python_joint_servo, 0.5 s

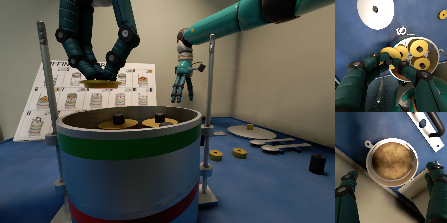R joints 120 58 -92 54 -72 91 76, 647 -293 126, 0 0 -100, -58 82 0, 126, tips 0 -75 146, 12 74 147, -12 74 147. L joints 133 43 -77 106 -66 89 -31, 384 -16 182, 0 1 -100, -54 -84 -1, 3, tips 0 10 145, 12 -11 147, -12 -11 146. Torso joints 413. Base. Head -22 9. Camera 186 -34 151, 92 -36 -16, -37 -93 0
right.servo_j([2.086, 1.004, -1.597, 0.942, -1.264, 1.580, 1.326])
right.gripper.move(0.126)
right.move_thumb(0.000, -0.075, 0.146)
right.move_index(0.012, 0.074, 0.147)
right.move_middle(-0.012, 0.074, 0.147)
left.servo_j([2.318, 0.755, -1.345, 1.851, -1.147, 1.561, -0.536])
left.gripper.move(0.003)
left.move_thumb(0.000, 0.010, 0.145)
left.move_index(0.012, -0.011, 0.147)
left.move_middle(-0.012, -0.011, 0.146)
torso.move(0.413)
base.move(0.000, 0.000, 0.000)
head.move(-0.376, 0.159)

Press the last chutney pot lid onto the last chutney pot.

right.servo_j([2.087, 1.004, -1.597, 0.941, -1.264, 1.581, 1.326])
right.move_index(0.012, 0.073, 0.147)
right.move_middle(-0.012, 0.073, 0.147)
left.servo_j([2.277, 0.702, -1.224, 2.048, -1.149, 1.563, -0.863])
left.gripper.move(0.000)
left.move_thumb(0.000, -0.001, 0.141)
left.move_index(0.012, -0.001, 0.143)
left.move_middle(-0.012, -0.003, 0.143)
